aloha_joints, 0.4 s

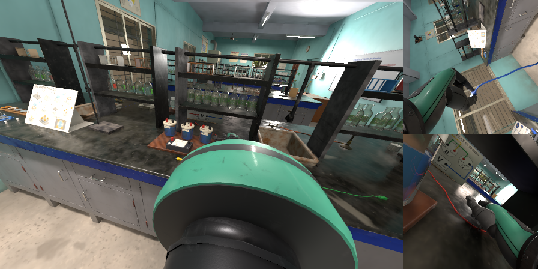R joints -3 54 79 30 6 -19 12, 55 -981 -7, 1 -47 -88, 1 -88 47, 0, tips 64 96 80, 23 80 105, 5 84 111, -14 78 106, -31 69 91. L joints 87 31 -37 104 45 -81 -45, 586 127 490, 88 32 -34, -34 94 0, 1, tips 15 -35 124, 16 -58 125, 7 -45 64, -10 -42 57, -22 -42 52. Torso joints 288. Base. Head -75 26. Camera 61 -89 492, 20 -87 -46, -96 -26 8
[1.527, 0.548, -0.641, 1.814, 0.788, -1.409, -0.794, 0.01, 0.015, -0.035, 0.124, 0.016, -0.058, 0.125, 0.007, -0.045, 0.064, -0.010, -0.042, 0.057, -0.022, -0.042, 0.052, -0.059, 0.950, 1.376, 0.524, 0.112, -0.325, 0.215, 0.00, 0.064, 0.096, 0.080, 0.023, 0.080, 0.105, 0.005, 0.084, 0.111, -0.014, 0.078, 0.106, -0.031, 0.069, 0.091, 0.288, 0.000, 0.000, 0.000, -1.308, 0.453]

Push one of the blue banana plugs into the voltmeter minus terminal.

[1.527, 0.548, -0.641, 1.814, 0.788, -1.410, -0.794, 0.00, 0.016, -0.042, 0.122, 0.017, -0.051, 0.123, 0.007, -0.045, 0.063, -0.010, -0.042, 0.057, -0.021, -0.041, 0.051, -0.062, 0.953, 1.367, 0.518, 0.135, -0.369, 0.199, 0.00, 0.064, 0.096, 0.080, 0.023, 0.080, 0.105, 0.005, 0.084, 0.111, -0.014, 0.078, 0.106, -0.031, 0.068, 0.091, 0.288, 0.000, 0.000, 0.000, -1.306, 0.453]
